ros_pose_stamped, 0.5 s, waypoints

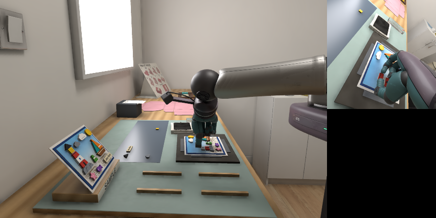R 485 -45 855, 0 -3 -100, -32 -95 3, 6, tips 18 32 106, 18 61 108, 7 44 67, -10 41 60, -21 40 54. Base. Camera 703 597 1123, -16 -96 -22, -99 17 -2
pose: {position: {x: 0.4852, y: -0.0448, z: 0.8554}, orientation: {x: 0.987, y: -0.161, z: 0.001, w: 0.015}}
gripper: {position: 0.0060}
thumb: {thumb_x: 0.0177, thumb_y: 0.0315, thumb_z: 0.1061}
index: {index_x: 0.0178, index_y: 0.0614, index_z: 0.1081}
middle: {middle_x: 0.0066, middle_y: 0.0437, middle_z: 0.0675}
ring: {ring_x: -0.0103, ring_y: 0.0409, ring_z: 0.0599}
little: {little_x: -0.0213, little_y: 0.0401, little_z: 0.0543}
base: {forward: 0.0000, left: 0.0000, turn_left: 0.000}

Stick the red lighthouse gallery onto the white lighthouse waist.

pose: {position: {x: 0.4842, y: -0.0433, z: 0.8500}, orientation: {x: 0.988, y: -0.154, z: -0.001, w: 0.015}}
gripper: {position: 0.0036}
thumb: {thumb_x: 0.0175, thumb_y: 0.0329, thumb_z: 0.1050}
index: {index_x: 0.0183, index_y: 0.0599, index_z: 0.1072}
middle: {middle_x: 0.0065, middle_y: 0.0437, middle_z: 0.0674}
ring: {ring_x: -0.0105, ring_y: 0.0411, ring_z: 0.0597}
little: {little_x: -0.0208, little_y: 0.0401, little_z: 0.0542}
base: {forward: -0.0005, left: -0.0005, turn_left: 0.000}
